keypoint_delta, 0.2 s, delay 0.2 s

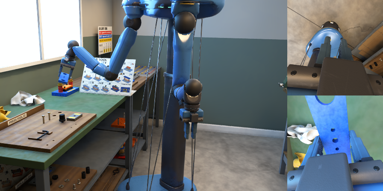R -542 350 1890, -32 95 2, 93 31 21, 58. L 218 477 1164, 0 100 -1, -98 0 -18, 21. Base. Camera 1376, 0 24 97, 100 -2 0

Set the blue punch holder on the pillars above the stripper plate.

R488485591516506535501497500 L501500500500501499500501499
